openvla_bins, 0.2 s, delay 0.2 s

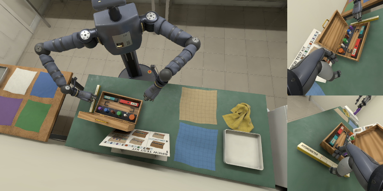R -428 22 1227, 17 36 92, 97 11 -22, 38, tips 14 21 125, 24 74 126, 7 74 126, -10 41 66, -22 39 60. L 48 2 995, 10 35 93, 82 -56 13, 32, tips 15 -23 124, 23 -70 126, 6 -70 125, -10 -40 66, -21 -39 60. Base. Camera 1960, -10 -35 -93

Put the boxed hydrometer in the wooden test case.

129 131 136 128 128 128 102 128 128 128 128 128 128 128 128 128 128 128 128 128 128 128 128 128 128 128 128 128 84 128 128 128 128 128 128 128 128 128 128 128 128 128 128 128 128 128 128
